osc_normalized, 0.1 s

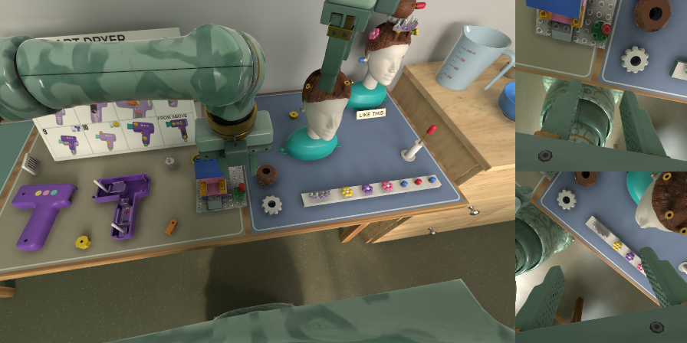R 441 -166 351, -1 -1 -100, 83 -56 0, 75. L 395 -12 184, 0 -1 -100, -1 -100 1, 39. Base. Head -9 57. Camera 156 -10 546, 53 -8 -84, -15 -99 0

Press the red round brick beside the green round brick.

[0.000, 0.000, 0.000, 0.000, 0.000, 0.000, -0.36, -0.039, -0.001, 0.038, 0.000, 0.000, 0.000, -0.33, 0.000, 0.000, 0.000, 0.000, 0.000]
